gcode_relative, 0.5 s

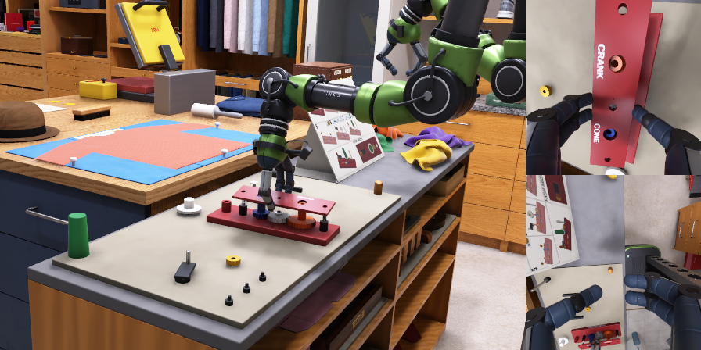R 363 -322 324, -5 0 -100, -100 -4 5, 25, tips 0 -22 129, 12 21 131, -12 21 131. L 463 178 86, -1 -26 -96, -8 96 -26, 48, tips 0 32 145, 12 -33 147, -12 -33 146. Base. Camera -113 1282 480, 47 -84 -27, -87 -50 5

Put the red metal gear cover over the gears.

T1 G91 G1 X0.0 Y-0.1 Z0.0 A0.0 B0.0 C0.0 S25.2
T2 G91 G1 X0.5 Y-4.3 Z-2.1 A8.4 B0.9 C0.0 S33.1
